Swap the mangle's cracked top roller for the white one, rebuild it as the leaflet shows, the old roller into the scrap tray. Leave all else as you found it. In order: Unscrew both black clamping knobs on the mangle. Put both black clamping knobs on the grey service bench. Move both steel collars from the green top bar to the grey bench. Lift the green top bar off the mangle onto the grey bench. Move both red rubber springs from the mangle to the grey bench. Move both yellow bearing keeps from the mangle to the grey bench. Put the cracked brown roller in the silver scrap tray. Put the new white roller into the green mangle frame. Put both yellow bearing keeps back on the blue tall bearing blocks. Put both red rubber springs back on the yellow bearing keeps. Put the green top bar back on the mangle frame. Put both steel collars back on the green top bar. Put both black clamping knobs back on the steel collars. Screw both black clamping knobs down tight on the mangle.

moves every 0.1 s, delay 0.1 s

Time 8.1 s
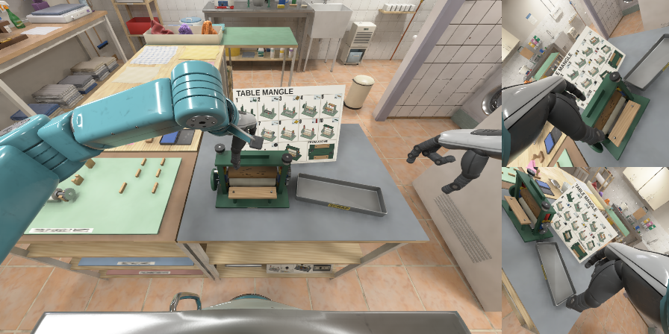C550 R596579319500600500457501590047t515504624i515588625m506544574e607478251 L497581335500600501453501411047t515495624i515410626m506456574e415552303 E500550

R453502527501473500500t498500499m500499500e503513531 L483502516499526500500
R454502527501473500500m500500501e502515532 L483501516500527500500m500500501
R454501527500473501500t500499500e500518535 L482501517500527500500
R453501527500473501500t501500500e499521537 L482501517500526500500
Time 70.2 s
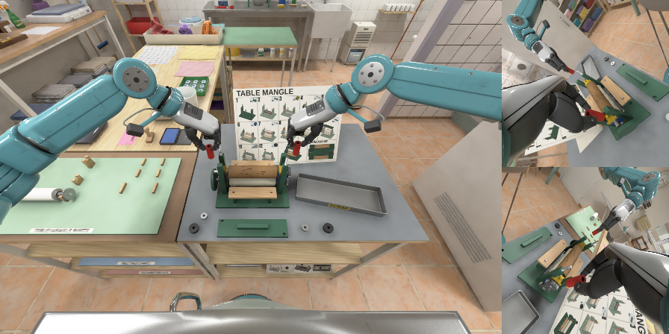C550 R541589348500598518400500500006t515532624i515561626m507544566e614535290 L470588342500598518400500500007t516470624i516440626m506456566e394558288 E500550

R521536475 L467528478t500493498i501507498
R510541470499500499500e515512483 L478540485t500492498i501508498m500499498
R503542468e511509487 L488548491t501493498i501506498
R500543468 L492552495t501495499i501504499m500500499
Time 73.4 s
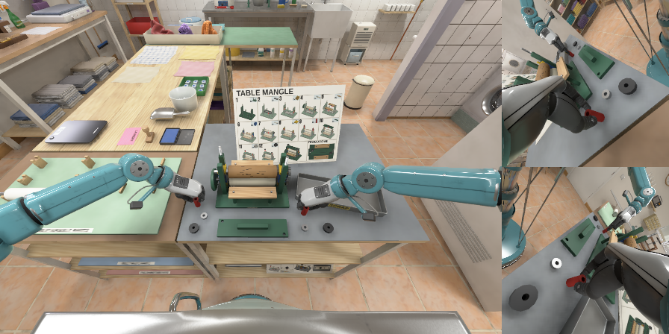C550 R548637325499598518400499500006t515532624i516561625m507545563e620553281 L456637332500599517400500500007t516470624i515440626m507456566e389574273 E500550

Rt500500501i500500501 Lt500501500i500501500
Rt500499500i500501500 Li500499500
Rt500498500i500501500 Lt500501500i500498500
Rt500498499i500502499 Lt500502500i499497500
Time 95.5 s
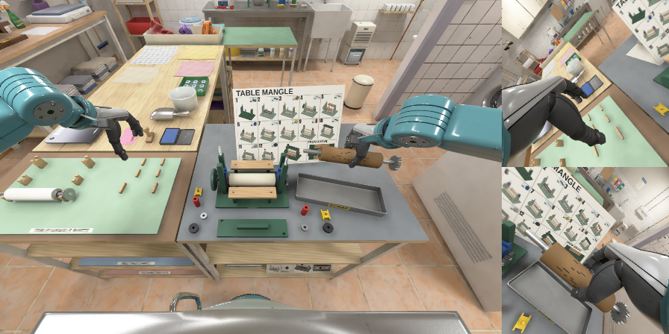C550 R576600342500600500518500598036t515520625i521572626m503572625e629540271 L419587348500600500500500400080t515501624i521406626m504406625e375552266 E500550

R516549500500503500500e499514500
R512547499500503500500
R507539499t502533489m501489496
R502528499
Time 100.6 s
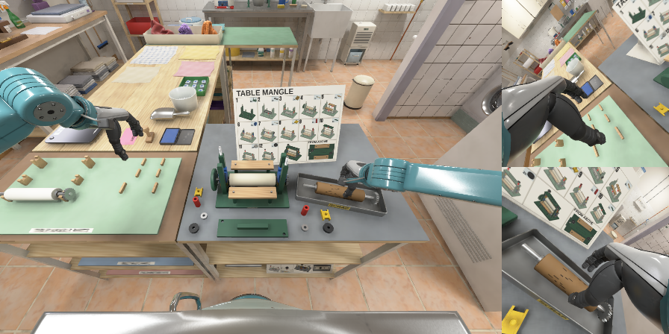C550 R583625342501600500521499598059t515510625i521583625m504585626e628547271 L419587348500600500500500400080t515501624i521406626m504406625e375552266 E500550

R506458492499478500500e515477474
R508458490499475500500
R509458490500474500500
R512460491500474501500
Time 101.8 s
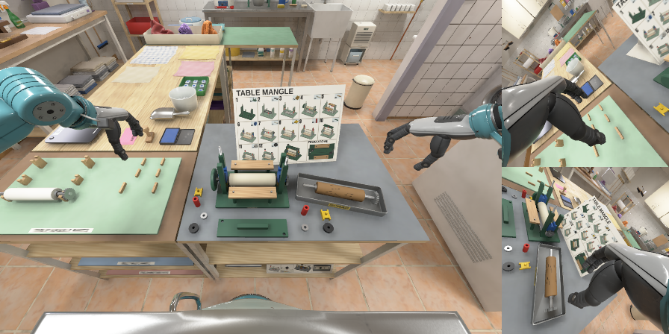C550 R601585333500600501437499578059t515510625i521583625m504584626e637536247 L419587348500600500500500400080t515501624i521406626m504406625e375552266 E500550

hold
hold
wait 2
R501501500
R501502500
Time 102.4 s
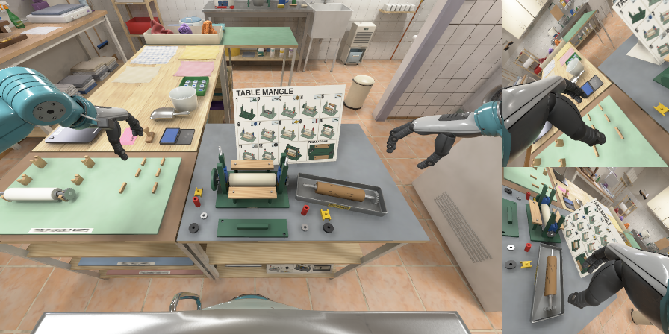C550 R602584333500600501436500577059t515510625i521583625m504584626e637536247 L419587348500600500500500400080t515501624i521406626m504406625e375552266 E500550

hold
hold
hold
B500503500
B500514500
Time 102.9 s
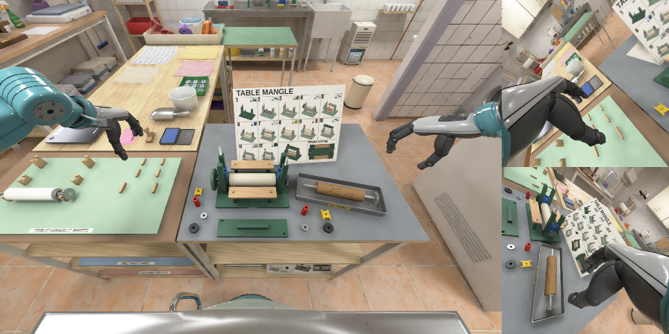C550 R602585333500600501436500577059t515510625i521583625m504584626e637536247 L419587348500600500500500400080t515501624i521406626m504406625e375552266 E500550

B501530500
B501543499
B501551499
B501553500
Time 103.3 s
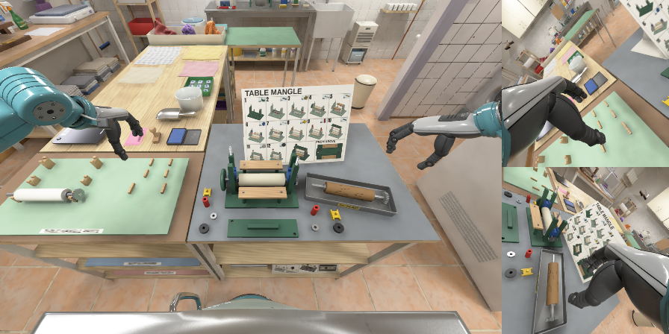C550 R602585333500600501436500577059t515510625i521583625m504584626e634536247 L419587348500600500500500400080t515501624i521406626m504406625e372552266 E500550

B501549500
B501540499
B500526499
B500510500
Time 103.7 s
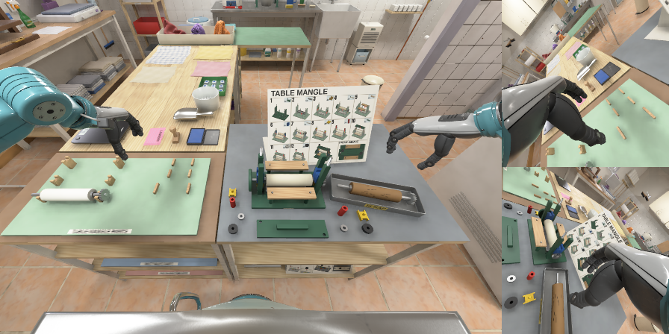C550 R602584333500600500436500577059t515510625i521583625m504584626e637536247 L420587348500600500500500400080t515501624i521406626m504406625e375552266 E500550

hold
hold
hold
hold
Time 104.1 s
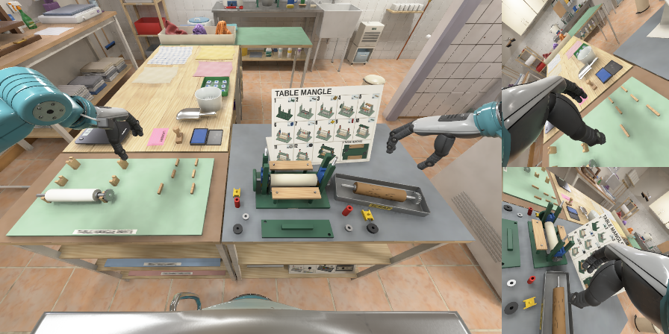C550 R602585333500600501436500577059t515510625i521583625m504584626e637536247 L419587348500600500500500400080t515501624i521406626m504406625e375552266 E500550

hold
hold
hold
hold
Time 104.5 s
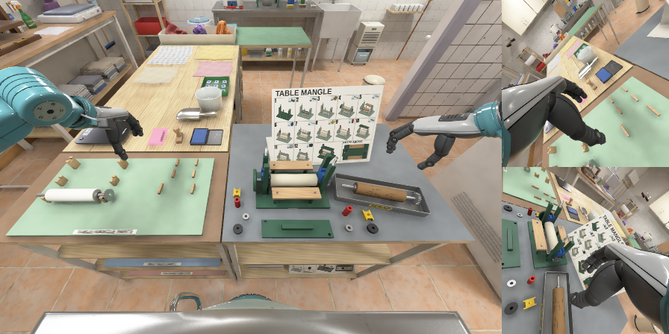C550 R602585333500600501436500577059t515510625i521583625m504584626e637536247 L419587348500600500500500400080t515501624i521406626m504406625e375552266 E500550

hold
L494501499
L487503498
L475507496
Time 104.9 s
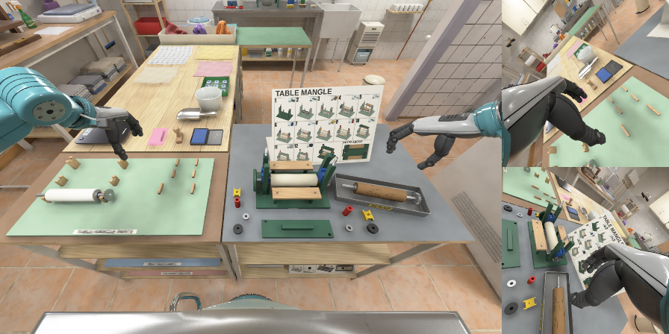C550 R602585333500600501436500577059t515510625i521583625m504584626e637536247 L418587348500600500500500400080t515501624i521406626m504406625e374551264 E500550

L464510494
L456511493
L452512493
L450513493
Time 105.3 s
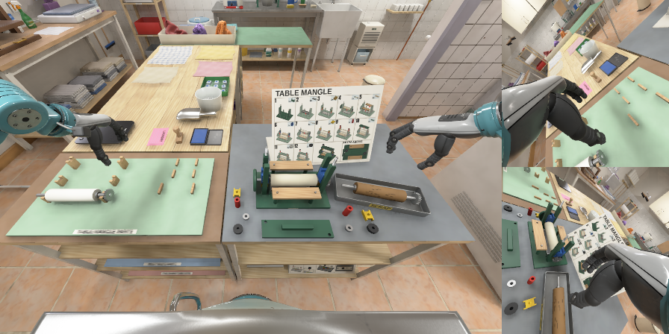C550 R602585333500600501436500577059t515510625i521583625m504584626e637536247 L402592345500600500500500400080t515501624i521406626m504406625e370547254 E500550

L450514493
L450514492
L450513492
L450513492
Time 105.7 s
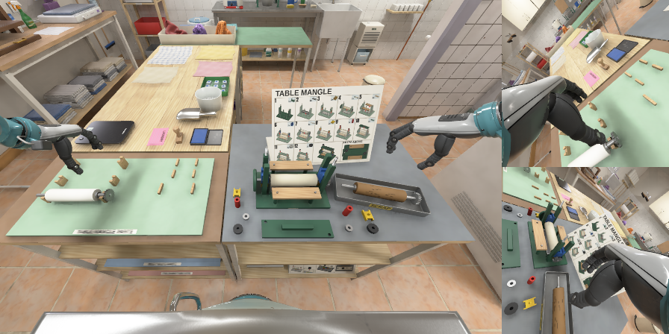C550 R602585333500600501436500577059t515510625i521583625m504584626e637536247 L381597342500600500500500400080t515501624i521406626m504406625e368543246 E500550

L450513493
L450514493500500500500
L452516493
L463525494
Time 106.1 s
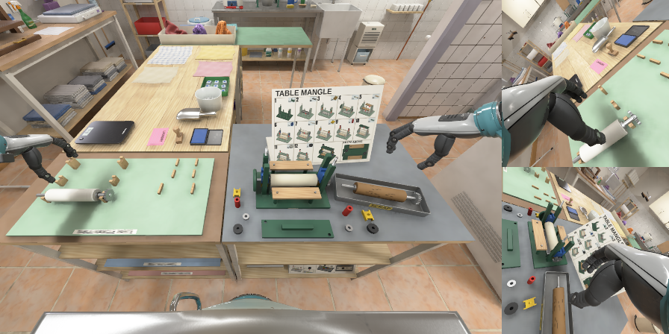C550 R602585333500600501436500577059t515510625i521583625m504584626e637536247 L359603339500600500500500400080t515501624i521406626m504406625e368543245 E500550

L475532496
L488532498
L496525499
L500517500
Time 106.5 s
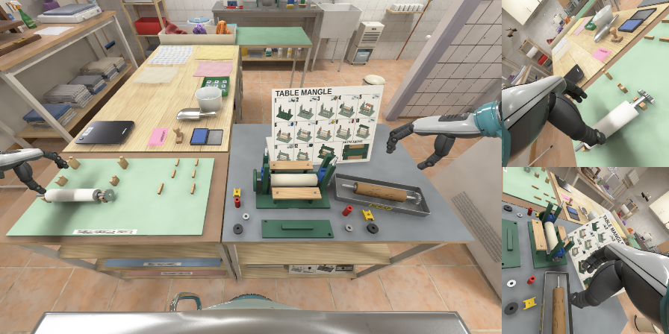C550 R602585333500600501436500577059t515510625i521583625m504584626e637536247 L350615338500600500500500400080t515501624i521406626m504406625e369548248 E500550

L500510500
L500504500
hold
hold
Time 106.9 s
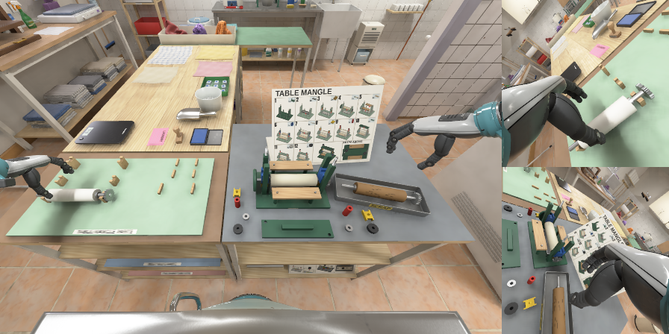C550 R602585333500600501436500577059t515510625i521583625m504584626e637536247 L350619338500600500500500400080t515501624i521406626m504406625e369550249 E500550

hold
hold
L500505500t500495500i500504500m500505500
L499510500
L499519499t500495500i500504500m500505500
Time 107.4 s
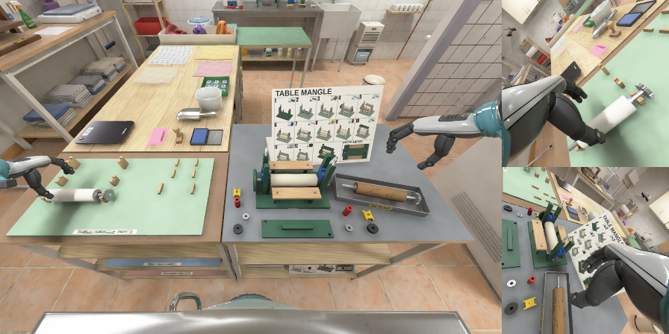C550 R602585333500600501436500577059t515510625i521583625m504584626e637536247 L350621338500600500500500400074t515497624i521409626m504409625e369551249 E500550

L498526499t500496500i500504500m500504500
L499529500t500490500i500506500
L500527500t500498500i500501500e505512509
L500522500t500493500i500504500m500503500
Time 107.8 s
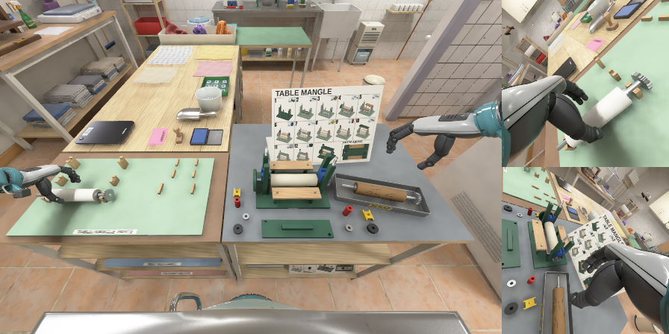C550 R602585333500600501436500577059t515510625i521583625m504584626e637536247 L350632337500600500500500400062t515490624i521414626m504413625e371556252 E500550

L500517500t500503500i500499500m500501500
L500512500
L500507500m500499500
hold
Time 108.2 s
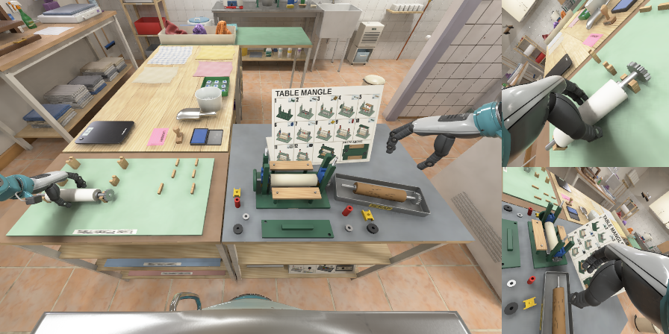C550 R602585333500600501436500577059t515510625i521583625m504584626e637536247 L350638338500600500500500400064t515492624i521413626m504414625e373560254 E500550

L500501499
hold
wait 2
Lt500495500i500504500m500505500
hold
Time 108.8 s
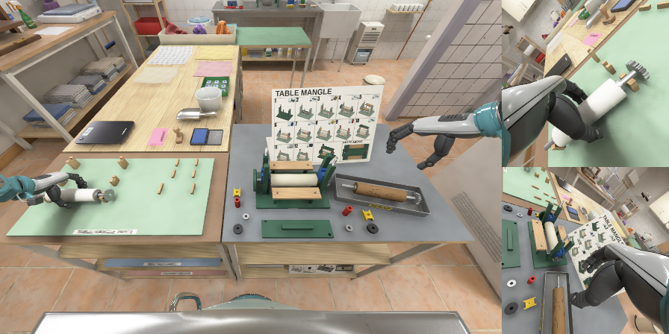C550 R602585333500600501436500577059t515510625i521583625m504584626e637536247 L350638337500600500500500400065t515493624i521413626m504413625e373560254 E500550

Lt500495500i500504500m500505500
Lt500496500i500504500m500505500
Lt500496500i500505500m500505500
Lt500496500i500505500m500505500
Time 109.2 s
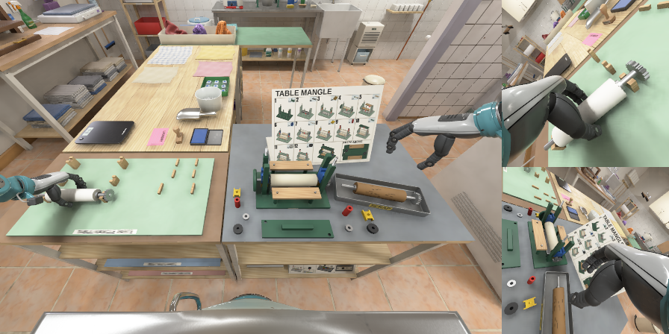C550 R602585333500600501436500577059t515510625i521583625m504584626e637536247 L350638337500600500500500400053t515487624i521418626m504420626e373560254 E500550

Lt500496500i500505500m500505500
Lt500496500i500505500m500505500
Lt500496500i500505500m500505500
Lt500496500i500506500m500501500
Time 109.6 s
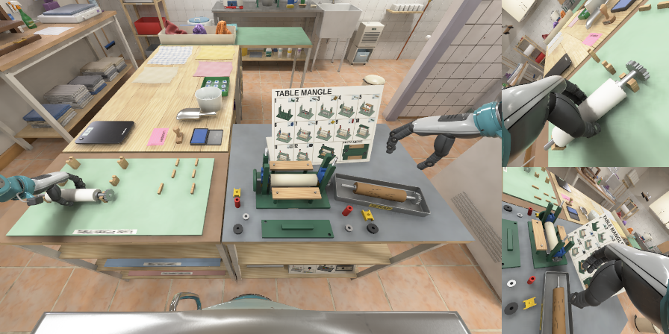C550 R602585333500600501436500577059t515510625i521583625m504584626e637536247 L350638337500600500500500400043t515482624i521425626m504425626e373560254 E500550

Lt500496500i500501500
Lt500494499i500504499m500503499
Lt501482496i500512497m500508497
Lt502471491i500520494m500512496
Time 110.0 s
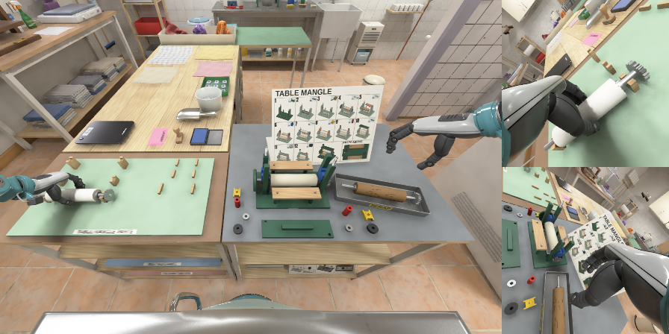C550 R602585333500600501436500577059t515510625i521583625m504584626e637536247 L350638337500600500500500400038t515480624i521427625m504426625e373560254 E500550

L500500500t503469490i499522494m500513496
Lt503469490i499522494m501513496
L500496500
L500490500
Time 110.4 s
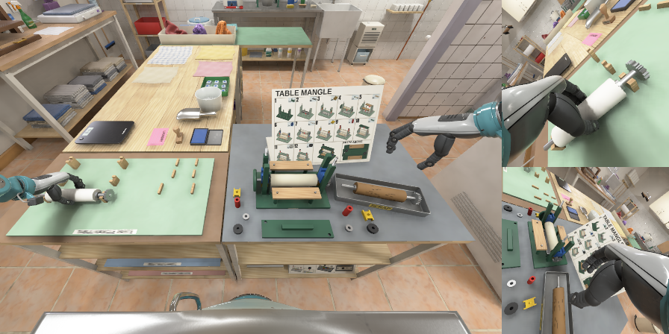C550 R602585333500600501436500577059t515510625i521583625m504584626e637536247 L350638337500600500500500400036t516479624i521428625m504427625e373560254 E500550

L499480501
L500470501
L504461501
L511452501
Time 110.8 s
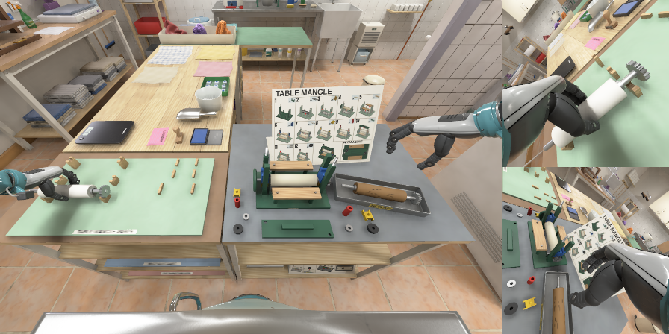C550 R602585333500600501436500577059t515510625i521583625m504584626e637536247 L350627337500600500500500400036t516479624i521428625m505428625e370553251 E500550

L522453502
L536462503
L546472504
L550475504
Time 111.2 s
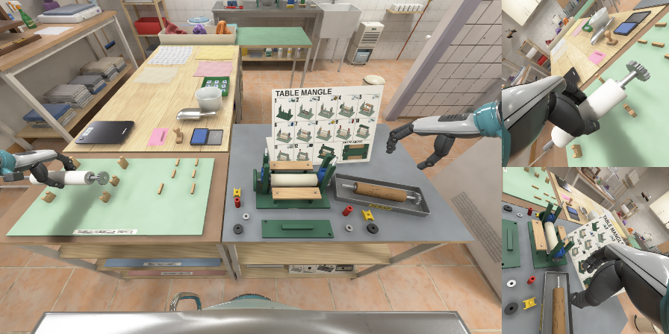C550 R602585333500600501436500577059t515510625i521583625m504584626e637536247 L364612338499600500500500400036t516479624i521428625m505428625e368544245 E500550

L550475504
L550476504
L550475504
L550476504
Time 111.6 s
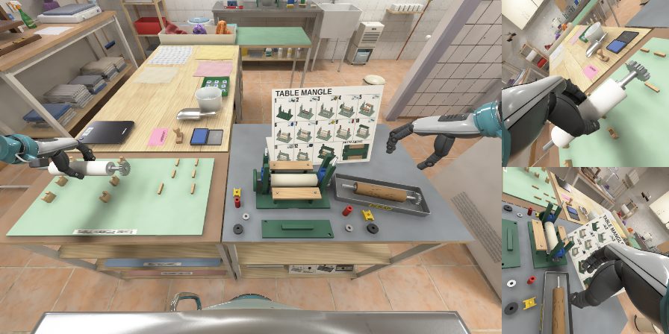C550 R602585333500600500436500577059t515510625i521583625m504584626e637536247 L385602340499600500500500400036t516479624i521428625m505428625e368544246 E500550

L550476504
L550476504
L551477504e507510524
L552480504e510511529
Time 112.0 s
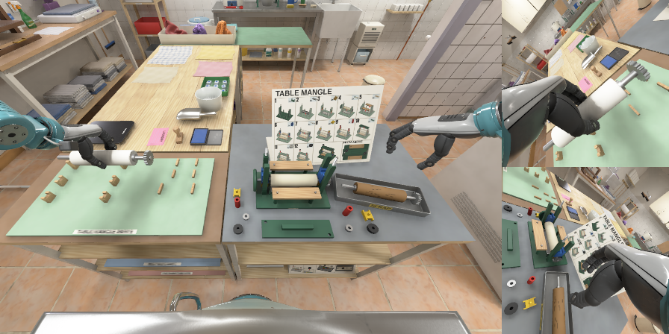C550 R602585333500600500436500577059t515510625i521583625m504584626e637536247 L406593342500600500500500400036t516479624i521428625m505428625e370548254 E500550

L553483505e513513533
L554487504
L554490504
L555493504t502468489m500511497
